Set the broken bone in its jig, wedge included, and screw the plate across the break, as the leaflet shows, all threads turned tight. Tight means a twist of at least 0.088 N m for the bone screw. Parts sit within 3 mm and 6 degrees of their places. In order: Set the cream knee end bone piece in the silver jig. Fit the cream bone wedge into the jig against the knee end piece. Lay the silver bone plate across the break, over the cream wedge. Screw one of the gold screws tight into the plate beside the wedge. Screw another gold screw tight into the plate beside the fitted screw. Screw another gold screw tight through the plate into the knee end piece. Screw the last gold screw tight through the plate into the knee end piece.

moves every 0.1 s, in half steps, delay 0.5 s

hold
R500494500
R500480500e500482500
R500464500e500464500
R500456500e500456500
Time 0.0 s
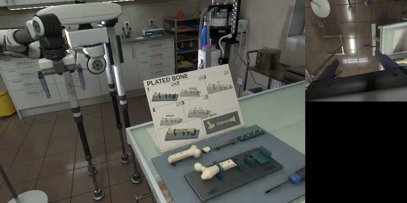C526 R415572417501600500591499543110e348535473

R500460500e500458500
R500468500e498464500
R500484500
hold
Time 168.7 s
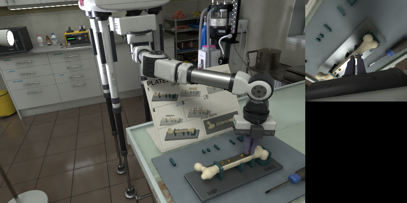C526 R569621379500600501596501474007e498557433

R502500500498612498500
R502500500500612498500
R502500500500614500500
R502500498498614500500
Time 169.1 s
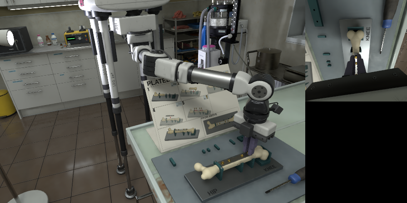C526 R569621379499600501545502411007e498556434

R502500498498612500500e502490502
R502500498498612498500
R502500498498614498500
R502500498498614500500
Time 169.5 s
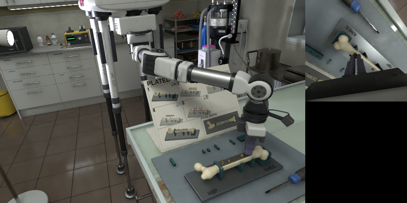C526 R569621380499600501454501411007e498555434

R502500498498614500500
R502500498498614500500
R500500498500612500500
R500500498500612500500
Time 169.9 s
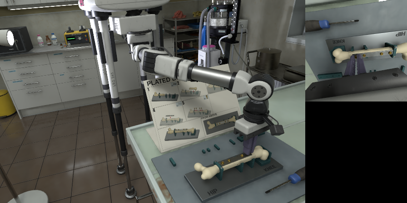C526 R569621380500600501407500464007e498553434

R500500498498614500500
R500500498498614500500
R500500498498612500500
R498500498500606500510
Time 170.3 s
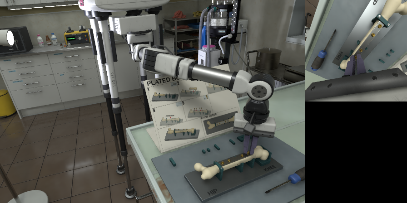C526 R569621380499600501411499546007e499552434

R498500498500568500505
hold
hold
R500500500500492500500
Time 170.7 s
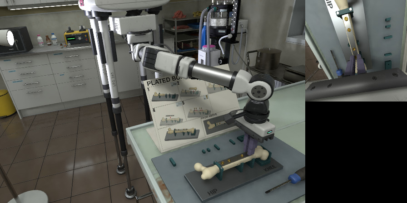C526 R570621380500600501475499597007e499551434

R500500502500454500500
R500502502500410500500
R500502500500390500500
R500500500500388500500
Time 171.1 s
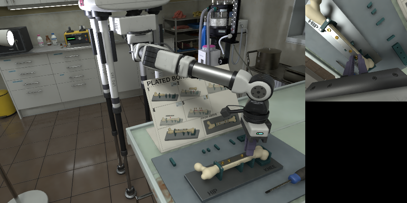C526 R569621379500600501515499599012e499550435

R500498500500388500500
R500500500500386500500
R500500500500386500500
R500500500500388500500
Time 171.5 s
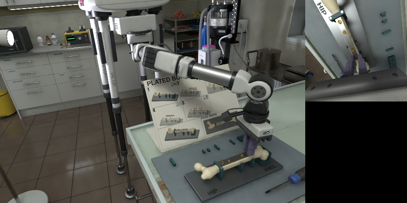C526 R569621380500600501471499596012e499550434

R500500500500388500500
R500500500500386500500
R500500500500386500500
R500500500500388500500
